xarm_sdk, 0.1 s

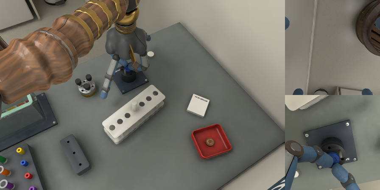R 623 -123 64, 0 0 -100, -90 45 0, 5, tips 0 -13 160, 143 0 160, 0 12 159, -142 0 160. L 467 357 109, 0 0 -100, 0 -100 0, 195, tips 0 110 179, 110 0 179, 0 -110 179, -110 0 179. Base. Camera 688 -595 688, -1 50 -86, 100 6 2
right.set_servo_cartesian([622.6, -122.7, 64.2, -179.9, -0.2, -116.5])
right.set_gripper_position(21)
right.move_thumb(0.0, -12.6, 159.8)
right.move_index(142.7, 0.1, 160.0)
right.move_middle(0.1, 11.9, 158.9)
right.move_ring(-142.4, -0.1, 160.1)
left.set_servo_cartesian([467.3, 357.0, 109.4, 179.7, 0.0, 0.0])
left.set_gripper_position(850)
left.move_thumb(0.0, 109.8, 178.8)
left.move_index(109.8, 0.0, 178.8)
left.move_middle(0.0, -109.8, 178.8)
left.move_ring(-109.8, 0.0, 178.8)
base.move(0.0, 0.0, 0.0)

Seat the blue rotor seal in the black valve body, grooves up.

right.set_servo_cartesian([623.3, -122.9, 61.0, -179.9, -0.2, -116.5])
right.set_gripper_position(42)
right.move_thumb(0.0, -15.5, 163.2)
right.move_index(145.7, 0.1, 157.2)
right.move_middle(0.1, 16.0, 163.0)
right.move_ring(-145.9, -0.1, 157.8)
left.set_servo_cartesian([467.5, 357.0, 109.3, 179.8, -0.1, 0.0])
